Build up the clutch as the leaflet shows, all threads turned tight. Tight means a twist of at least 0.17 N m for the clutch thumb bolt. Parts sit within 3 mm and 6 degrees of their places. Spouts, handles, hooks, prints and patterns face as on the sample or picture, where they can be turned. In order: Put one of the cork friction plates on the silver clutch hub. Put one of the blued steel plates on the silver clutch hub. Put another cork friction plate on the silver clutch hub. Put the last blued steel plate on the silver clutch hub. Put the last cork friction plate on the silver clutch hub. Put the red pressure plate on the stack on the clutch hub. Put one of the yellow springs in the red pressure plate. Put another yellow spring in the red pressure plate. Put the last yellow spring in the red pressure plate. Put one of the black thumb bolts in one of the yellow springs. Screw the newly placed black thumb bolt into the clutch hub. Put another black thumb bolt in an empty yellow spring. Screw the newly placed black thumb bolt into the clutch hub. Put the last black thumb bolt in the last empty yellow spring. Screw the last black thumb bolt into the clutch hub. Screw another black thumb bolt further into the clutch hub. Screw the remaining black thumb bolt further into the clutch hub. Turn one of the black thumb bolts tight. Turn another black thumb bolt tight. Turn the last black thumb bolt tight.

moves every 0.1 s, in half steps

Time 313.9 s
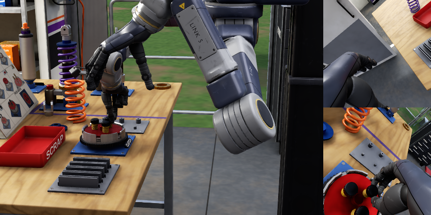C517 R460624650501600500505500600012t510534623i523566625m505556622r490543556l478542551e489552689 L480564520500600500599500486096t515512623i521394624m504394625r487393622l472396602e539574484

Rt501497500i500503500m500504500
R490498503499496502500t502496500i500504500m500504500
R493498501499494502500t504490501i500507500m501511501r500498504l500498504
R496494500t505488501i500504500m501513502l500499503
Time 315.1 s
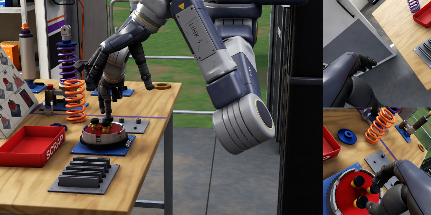C517 R457618644500600500470500595036t515521624i523572625m506573625r490541565l478540559e488542687 L480564520500600500599500486096t515512623i521394624m504394625r487393622l472396602e539575484

R499496476500468500500r500499501
R500498478500472500500
R499498487499480502500
R499498493497486501500t500503500i500497500m500497500l500499501
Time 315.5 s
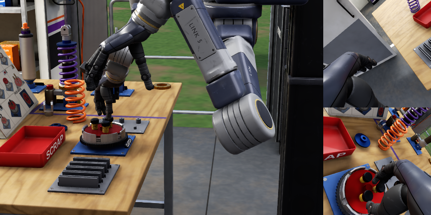C517 R457617639500600500453500588036t515521624i523572625m506572625r490540566l479540559e487540686 L480564520500600500599500486096t515512623i521394624m504394625r487393622l472396602e539574484

R501498498498480499500t500508499m500496499r500500499l500499500e503486503
R502496501500468500500t500503500m500497500r501500500
R504496502500452500500t500509498i500496499m500496499r500500499
R504496502500438500500t500498500i501500500m500500501r500500501e523472540
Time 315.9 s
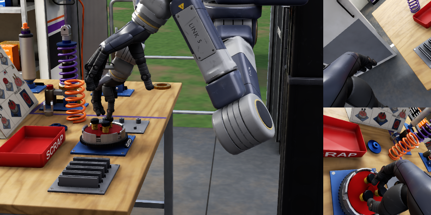C517 R457617639500600500429500570024t515528623i523568625m506568625r490540566l478539559e489537690 L480564520500600500599500486096t515512623i521394624m504394625r487393622l472396602e539574484

R502496501500432500500l500500501
R501496503500430500500e534468549
R501496503499430502500i500501500m500501500
R504496502500432500500e542470550
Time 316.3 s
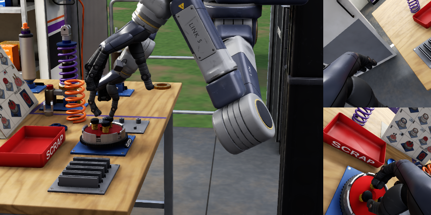C517 R457616639500600500403500524030t515525624i524569625m506569626r490540567l478539560e496530700 L480564520500600500599500486096t515512623i521394624m504394625r487393622l472396602e539574484

R504498502498432499500e545466544
R502498501498436499500
R502496501499460502500
R502496501499486502500
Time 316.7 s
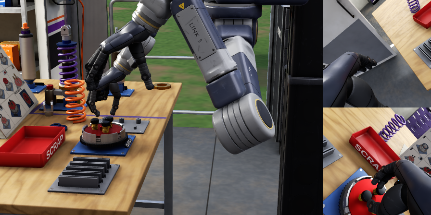C517 R457616639499600500401499487030t515525624i524570625m506569625r490540567l478539560e504524707 L480564520500600500599500486096t515512623i521394624m504394625r487393622l472396602e539574484

hold
hold
hold
R502500501500500500500
R504502502501498498500e499504502
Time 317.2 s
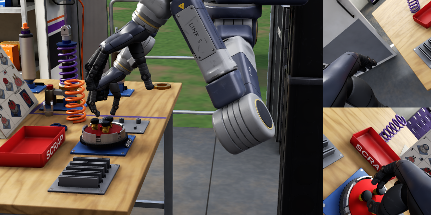C517 R457616639500600500401500486030t515525624i524570625m506569625r490540567l478539560e504524708 L480564520500600500599500486096t515512623i521394624m504394625r487393622l472396602e539574484

R504504502502494496500e503512508
R504504502504488495500e506520511
R506506500505484493500e506528511
R508506501505482493500e509534515
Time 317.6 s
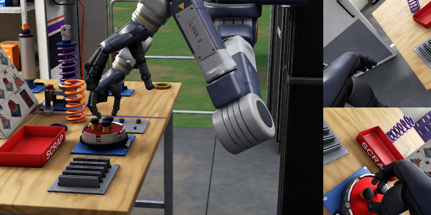C517 R458617639504600503403505477030t515525624i524570625m506569625r490540567l478539560e506528710 L480564520500600500599500486096t515512623i521394624m504394625r487393622l472396602e539574484

R508506501505480493500e515542521
R506504500503476493500e519544523
R506502500503474493500e521546524
R504500500500470494500e518550518
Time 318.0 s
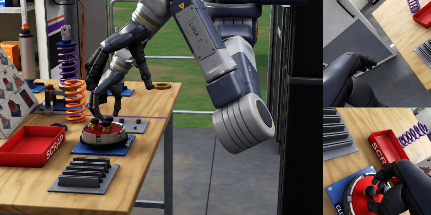C517 R459618639508599507409511460030t515525624i524570625m506569625r490540567l478539560e509537714 L480564520500600500599500486096t515512623i521394624m504394625r487393622l472396602e539574484

R504500500498468495500e525550519
R503496499496468498500e525546517
R500492500496470500500e526548515
R498492499495470502500e525546513
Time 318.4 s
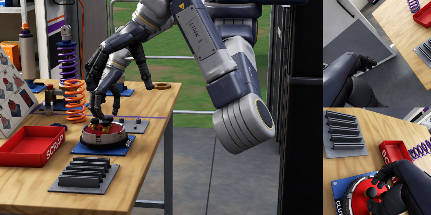C517 R459617639508599506421510439030t515525624i524570625m506569625r490540567l478539560e515548718 L480564520500600500599500486096t515512623i521394624m504394625r487393622l472396602e539575484

R497490501493472506500e525544508
R497490501493476506500e523538507
R497490503493480506500e520534504
R497490503495484507500e516528502
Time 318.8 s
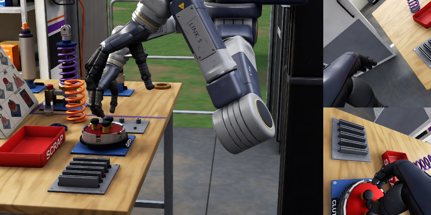C517 R457615639503600502433503426030t515525624i524570625m506569625r490540567l478539560e520557720 L480564520500600500599500486096t515512623i521394624m504394625r487393622l472396602e539574484

R497492501495488507500e513522501
R497494501496492505500
hold
hold
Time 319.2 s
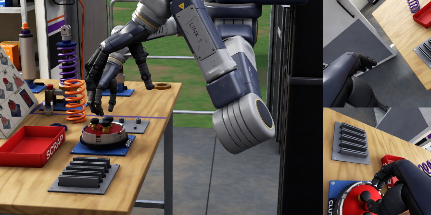C517 R457614639500600500436500423030t515525624i524570625m506569625r490540567l478539560e522560720 L480564520500600500599500486096t515512623i521394624m504394625r487393622l472396602e539574484

hold
R503500499500496500500
R503502499500490500500
R502504501500484500500
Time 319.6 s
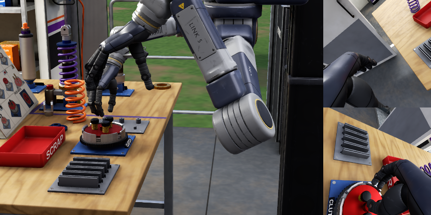C517 R457614639500600500440500420030t515525624i524570625m506569625r490540567l478539560e522560720 L480564520500600500599500486096t515512623i521394624m504394625r487393622l472396602e539574484

R502506501500478500500
R502508501500474500500
R504510502500470500500
R504510500500468500500
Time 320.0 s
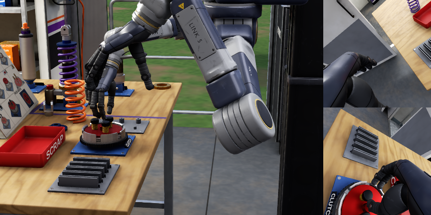C517 R457617639500600500458500409030t515525624i524570625m506569625r490540567l478539560e521562719 L480564520500600500599500486096t515512623i521394624m504394625r487393622l472396602e539574484

R503510499500468500500
R502510501500470500500e485504489
R502512501500472500500
R501516503500478500500
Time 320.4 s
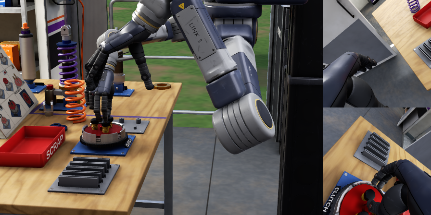C517 R457619639500600500479500402030t515525624i524570625m506569625r490540567l478539560e518564716 L480564520500600500599500486096t515512623i521394624m504394625r487393622l472396602e539574484

R502518501500486500500
R504518502
R503518503500498500500
R501514503
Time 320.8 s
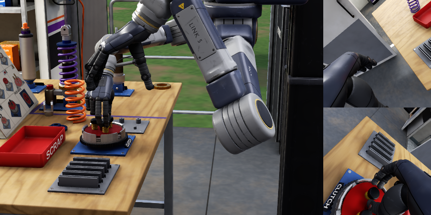C517 R457623639500600500484500401030t515525624i524570625m506569625r490540567l478539560e517567715 L480564520500600500599500486096t515512623i521394624m504394625r487393622l472396602e539574484

R502508501
R502504501
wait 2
R502498501
Rt500503501i500497501m500495500
